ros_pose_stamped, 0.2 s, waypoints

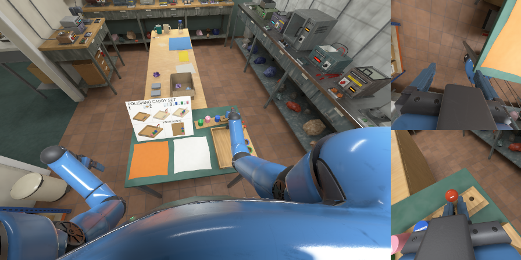R 697 -429 79, 70 -32 -64, -42 -91 0, 11. L 410 492 156, 0 0 -100, 0 -100 0, 94. Base. Head -12 57. Camera 100 -15 869, 53 -11 -84, -21 -98 0
right_pose: {position: {x: 0.6965, y: -0.4291, z: 0.0786}, orientation: {x: 0.885, y: -0.194, z: 0.413, w: 0.089}}
right_gripper: {position: 0.0114}
left_pose: {position: {x: 0.4104, y: 0.4923, z: 0.1556}, orientation: {x: -1.000, y: 0.000, z: 0.001, w: 0.000}}
left_gripper: {position: 0.0940}
base: {forward: 0.0000, left: 0.0000, turn_left: 0.000}
head: {pan: -0.210, tilt: 0.996}

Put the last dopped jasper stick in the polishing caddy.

right_pose: {position: {x: 0.6798, y: -0.4255, z: 0.1108}, orientation: {x: 0.885, y: -0.193, z: 0.414, w: 0.090}}
right_gripper: {position: 0.0086}
left_pose: {position: {x: 0.4098, y: 0.4926, z: 0.1559}, orientation: {x: -1.000, y: 0.000, z: 0.000, w: 0.000}}
base: {forward: -0.0001, left: -0.0001, turn_left: 0.000}
